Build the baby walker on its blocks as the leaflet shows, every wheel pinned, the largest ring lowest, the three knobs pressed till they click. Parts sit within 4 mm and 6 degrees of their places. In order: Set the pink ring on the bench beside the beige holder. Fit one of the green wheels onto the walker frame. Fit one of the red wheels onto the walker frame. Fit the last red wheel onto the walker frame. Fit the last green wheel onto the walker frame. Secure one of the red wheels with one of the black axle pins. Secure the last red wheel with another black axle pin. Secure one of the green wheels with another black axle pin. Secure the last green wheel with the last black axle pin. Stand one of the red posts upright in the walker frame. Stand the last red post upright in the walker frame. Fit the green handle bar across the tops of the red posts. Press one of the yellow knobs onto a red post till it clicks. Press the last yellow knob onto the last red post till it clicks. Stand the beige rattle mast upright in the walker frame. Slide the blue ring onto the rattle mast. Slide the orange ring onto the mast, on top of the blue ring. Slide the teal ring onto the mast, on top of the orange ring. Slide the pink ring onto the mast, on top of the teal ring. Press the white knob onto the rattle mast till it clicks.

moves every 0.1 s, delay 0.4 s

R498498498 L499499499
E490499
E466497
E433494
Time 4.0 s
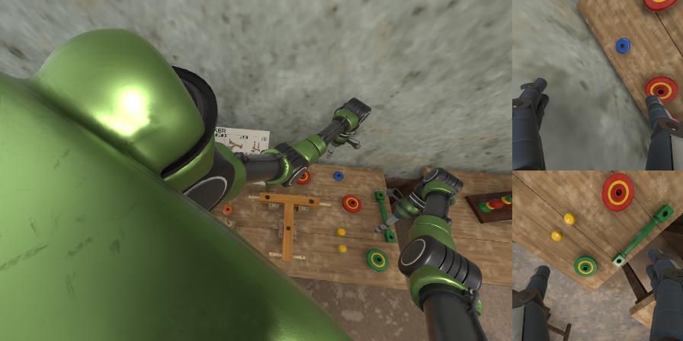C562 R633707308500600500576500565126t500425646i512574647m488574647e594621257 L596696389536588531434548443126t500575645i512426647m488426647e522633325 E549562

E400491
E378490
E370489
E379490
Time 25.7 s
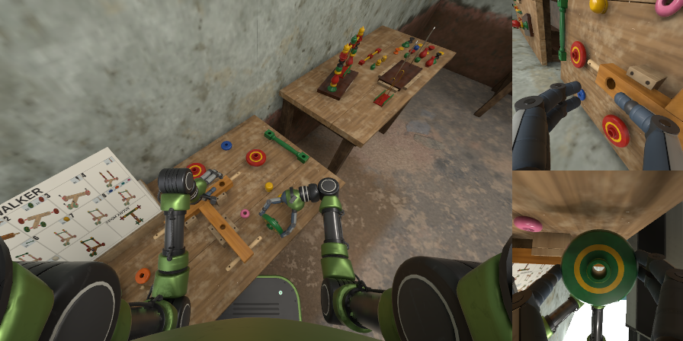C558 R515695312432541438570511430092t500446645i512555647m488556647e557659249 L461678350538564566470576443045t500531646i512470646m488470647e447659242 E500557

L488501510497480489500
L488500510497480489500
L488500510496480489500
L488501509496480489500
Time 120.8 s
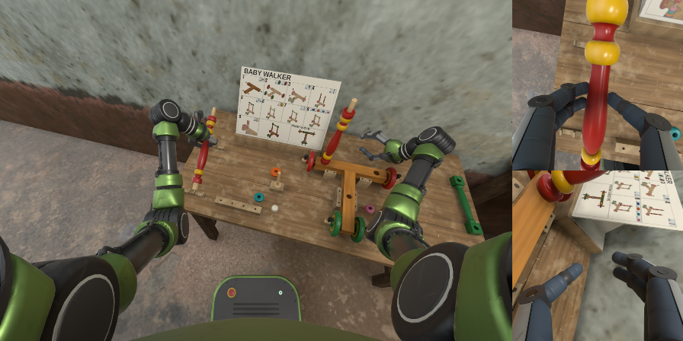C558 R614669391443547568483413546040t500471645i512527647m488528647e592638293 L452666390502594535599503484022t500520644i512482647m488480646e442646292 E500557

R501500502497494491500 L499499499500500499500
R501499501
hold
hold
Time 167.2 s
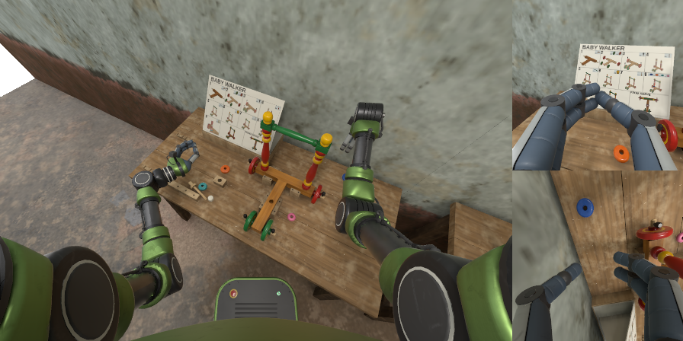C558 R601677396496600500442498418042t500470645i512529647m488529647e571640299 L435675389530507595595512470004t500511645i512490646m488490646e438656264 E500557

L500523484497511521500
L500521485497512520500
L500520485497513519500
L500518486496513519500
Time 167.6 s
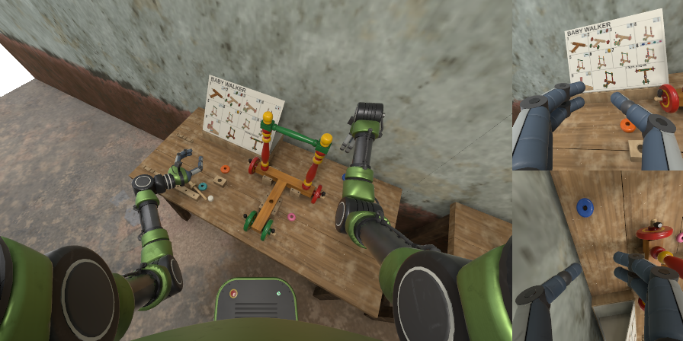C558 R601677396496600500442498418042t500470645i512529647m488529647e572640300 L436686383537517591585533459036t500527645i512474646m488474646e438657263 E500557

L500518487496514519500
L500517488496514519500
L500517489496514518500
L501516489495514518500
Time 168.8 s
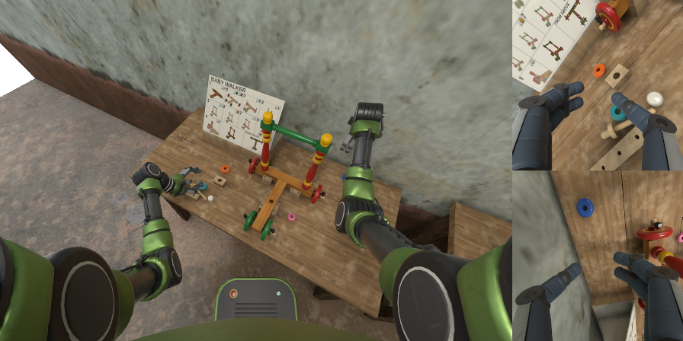C558 R601677396496600500442498418042t500470645i512529647m488529647e571640299 L436707370551561561517562424037t500527645i512474646m488474646e437655269 E500557

L503512494492514517500
L504512494492514517500
L504512495491514517500
L504512496491514517500
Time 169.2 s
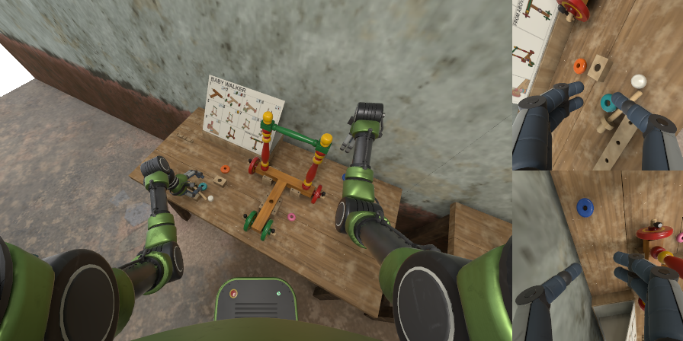C558 R601677396496600500442498418042t500470645i512529647m488529647e571640299 L437713367547576545490556418037t500527645i512474646m488474646e438654274 E500557

L503513497490513517500
L503513498490513517500
L502513499490513517500
L502512499491512517500
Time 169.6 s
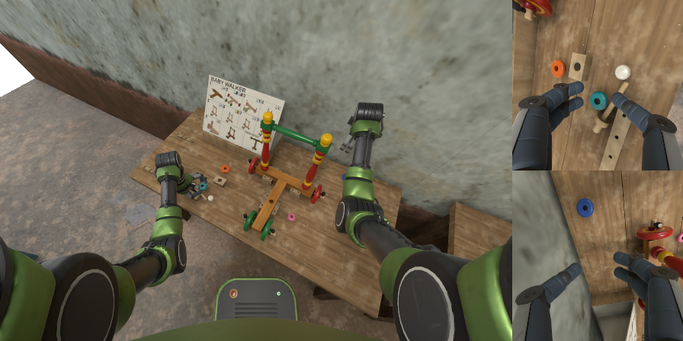C558 R601677396496600500442498418042t500470645i512529647m488529647e571640299 L438718365536589529464542417037t500527645i512474646m488474646e441652279 E500557

L502511499491511516500
L502510499492510515500
L502508500493508513500
L501506500495506510500
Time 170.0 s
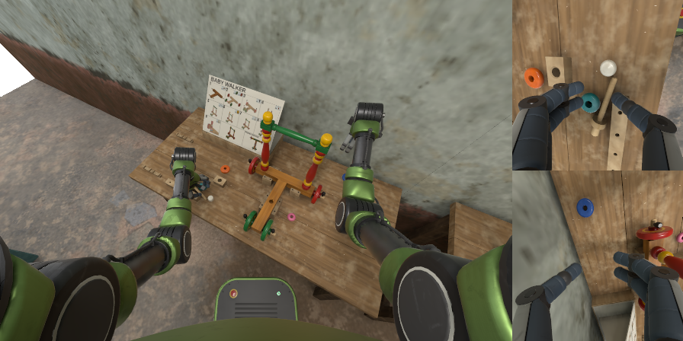C558 R601677396496600500442498418042t500470645i512529647m488529647e571640299 L439723364520597513444522420037t500527645i512474646m488474646e444649286 E500557

L500503499
L500501499
hold
hold
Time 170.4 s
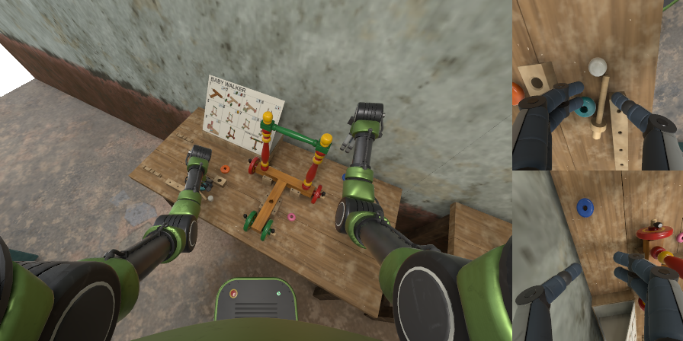C558 R601677396496600500442498418042t500470645i512529647m488529647e571640299 L439727364503600502433503426037t500527645i512474646m488474646e448645293 E500557

hold
L500506498
L501512498
L501517498499500500500
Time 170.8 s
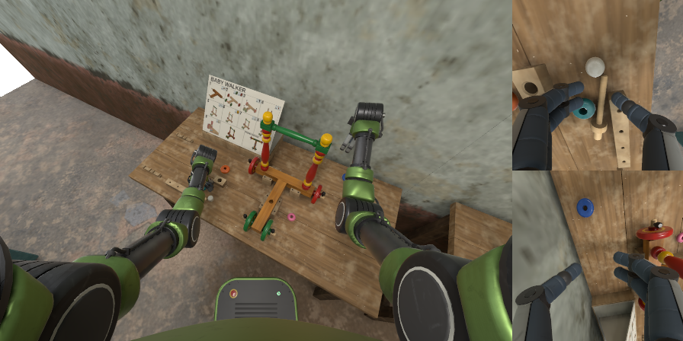C558 R601677396496600500442498418042t500470645i512529647m488529647e571640299 L439727364500600500431500427037t500527645i512474646m488474646e448645294 E500557

L501517499
L500516499
L500514499
L499508499
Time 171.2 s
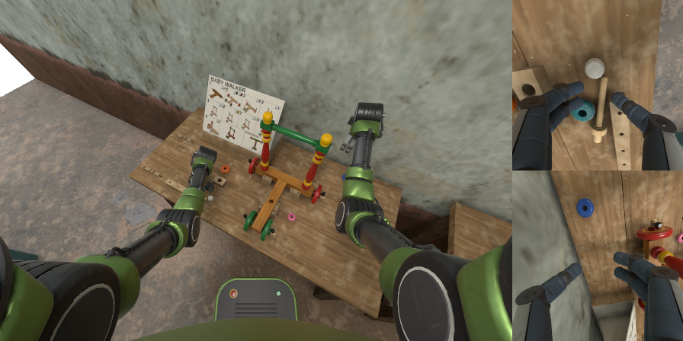C558 R601677396496600500442498418042t500470645i512529647m488529647e571640299 L439730364500600500431500427037t500527645i512474646m488474646e448644295 E500557

hold
hold
hold
hold
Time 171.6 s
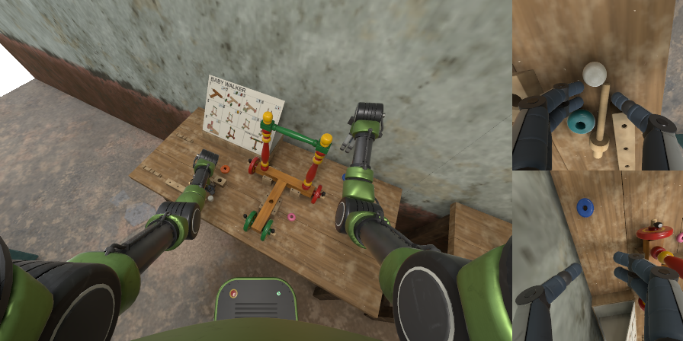C558 R601677396496600500442498418042t500470645i512529647m488529647e571640299 L439736364500600499431499427037t500527645i512474646m488474646e449641299 E500557

hold
L496500496t500495500i500505500m500505500
L493500493501500500500
L493500493t500495500m500505500
Lt500495500i500505500m500505500
L499500498t500495500i500505500m500505500
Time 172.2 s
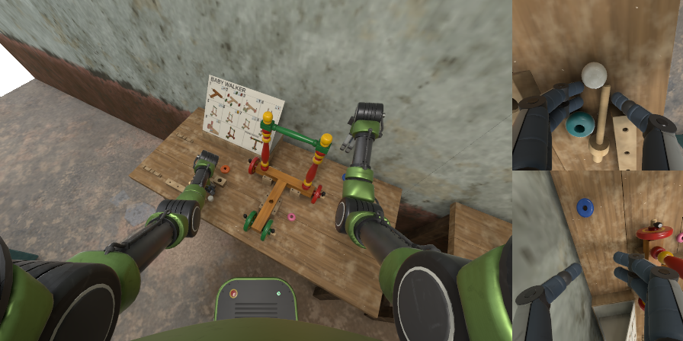C558 R601677396496600500442498418042t500470645i512529647m488529647e571640299 L439737363500600499431500427035t500526645i512475646m488475646e448641299 E500557

Lt500495500i500505500m500505500
Lt500495500i500505500m500505500
Lt500495500i500505500m500505500
Lt500495500i500505500m500505500
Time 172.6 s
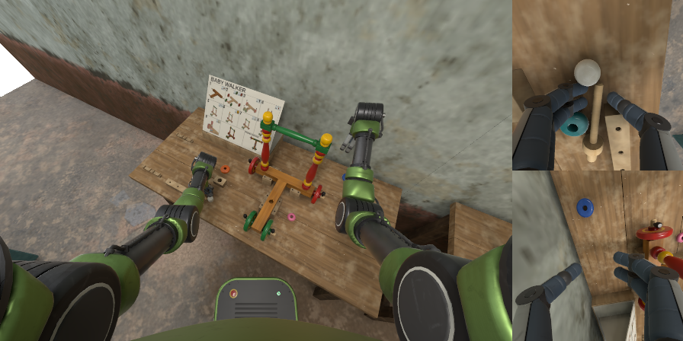C558 R601677396496600500442498418042t500470645i512529647m488529647e571640299 L437737362500600500431500427022t500520645i512481646m488481646e448643297 E500557

Lt500495500i500505500m500505500
Lt500495500i500505500m500505500
Lt500499500i500501500m500501500
Lt500494497i500504498m500504498
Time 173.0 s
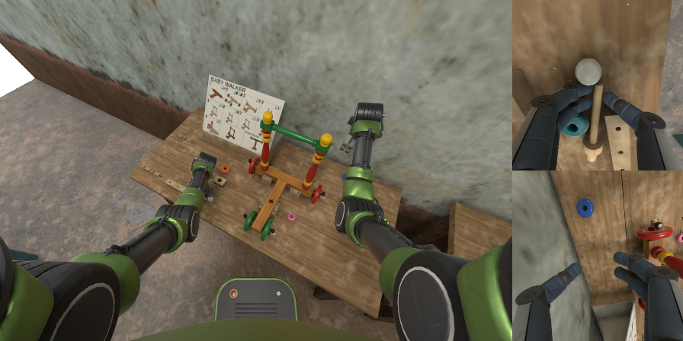C558 R601677396496600500442498418042t500470645i512529647m488529647e571640299 L437737362500600500431500427011t500515645i512486647m488487647e448643297 E500557

L500499499t500490495i500507496m500508496
L500493499t500487494i500509496m500510496
L500485499i500509496m500510496
L500478498
L500476498501500499500
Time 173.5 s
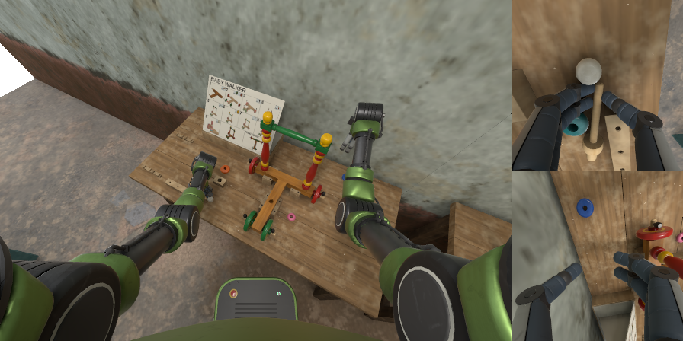C558 R601677396496600500442498418042t500470645i512529647m488529647e571640299 L437737362500600500431500427008t500513645i512488647m488488647e448643297 E500557

L500478499502499496500
L501480499504499493500
L506480501507498489500
L511479502510497485500
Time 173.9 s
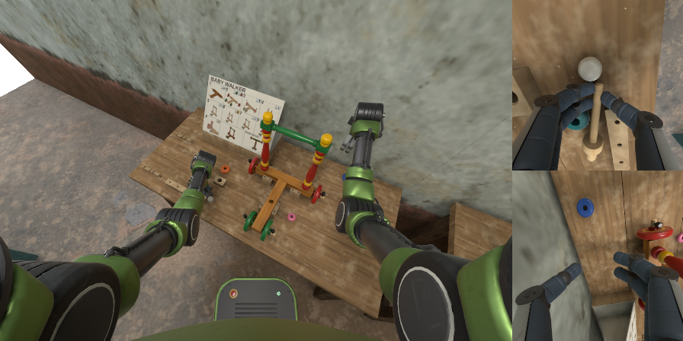C558 R601677396496600500442498418042t500470645i512529647m488529647e571640299 L437732362500600500431500427007t500512645i512489646m488488647e448646292 E500557

L517479504512496482500
L523479504512495481500
L527480504511493481500
L529481503510492481500
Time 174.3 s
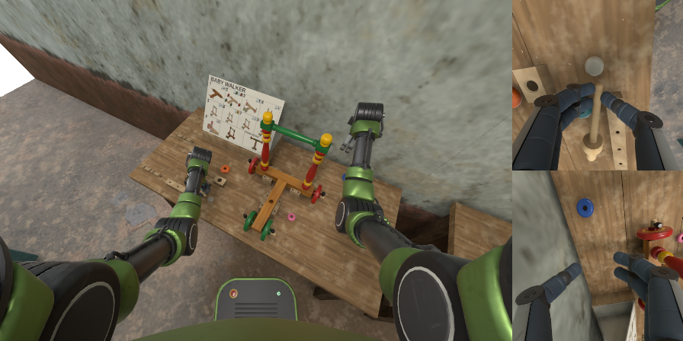C558 R601677396496600500442498418042t500470645i512529647m488529647e571640299 L439724362509599506433511426007t500512645i512489646m488488647e446649286 E500557

L531481502508492480500
L531480500507491480500
L532479498506491479500
L533477497505490479500
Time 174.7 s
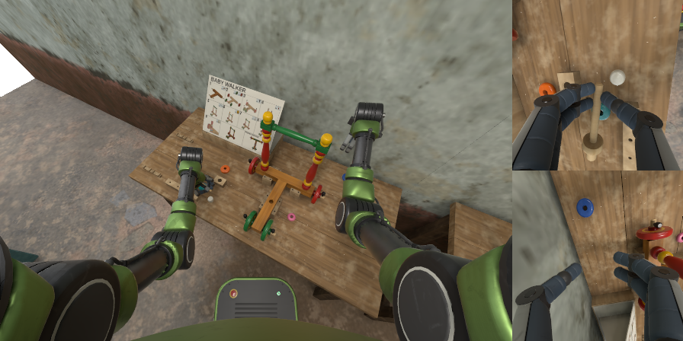C558 R601677396496600500442498418042t500470645i512529647m488529647e571640299 L448717365530593522444536425007t500512645i512489646m488488647e445653279 E500557

L534476496503490479500
L534475496501490479500
L535474496499491479500
L535473496498491479500
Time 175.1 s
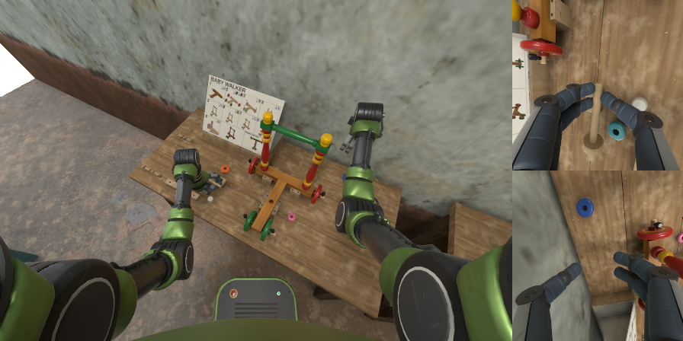C558 R601677396496600500442498418042t500470645i512529647m488529647e571640299 L460710365549580534464554424007t500512645i512489646m488488647e445655272 E500557

L536473495496492479500
L537472495495492479500
L538471496493493479500
L539471497492494478500
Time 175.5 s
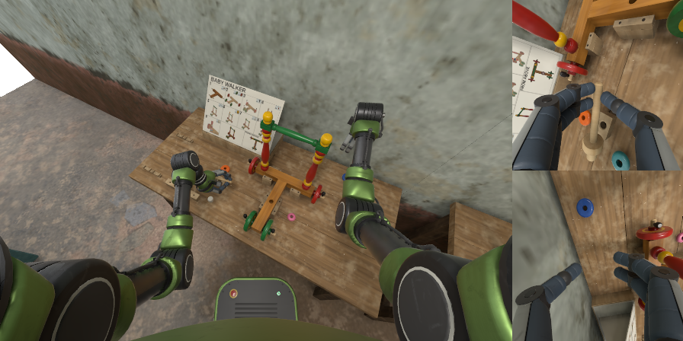C558 R601677396496600500442498418042t500470645i512529647m488529647e571640299 L473700365563566542488561422007t500512645i512489646m488488647e445656268 E500557

L540470498491496479500
L541469499490496479500
L540469499490498481500
L537471499491498482500
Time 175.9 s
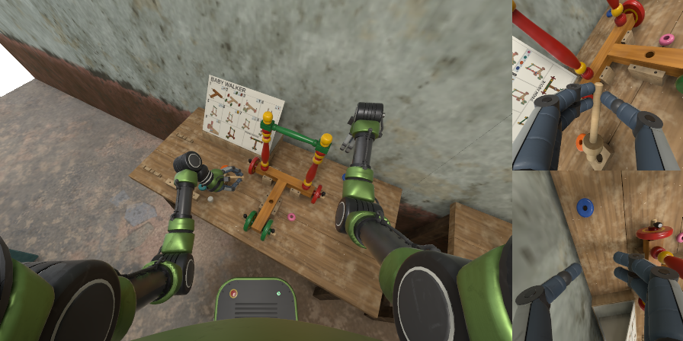C558 R601677396496600500442498418042t500470645i512529647m488529647e571640300 L487690363573552544511555417007t500512645i512489646m488488647e446656267 E500557

L530476499492499486500m500511495
L523482499494500490500
L513489499497500494500
hold
